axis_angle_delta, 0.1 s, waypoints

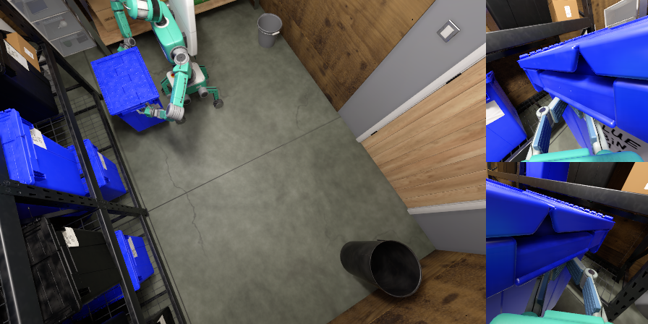R 493 -262 554, 76 64 -7, 65 -76 8, 0. L 492 260 554, 77 -64 -7, -64 -76 -9, 0. Base. Camera 194 1440 2130, -16 -25 -96, -89 45 4

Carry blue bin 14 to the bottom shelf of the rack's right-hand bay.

right position: 0.0 0.1 0.5; rotation: 0.19 -0.03 0.98 0.4
left position: 0.0 0.0 0.4; rotation: 0.19 0.80 0.57 0.2
base: 0.7 -0.4 0.6
